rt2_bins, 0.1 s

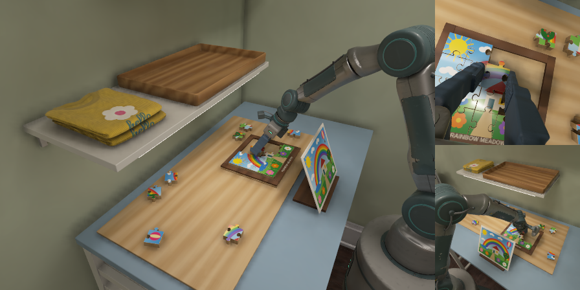R 627 -37 56, 47 11 -88, 23 -97 0, 44. Base. Camera 45 783 694, 60 -59 -54, -71 -70 -1

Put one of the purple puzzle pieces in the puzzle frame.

0 128 128 128 128 128 128 157 128 128 128
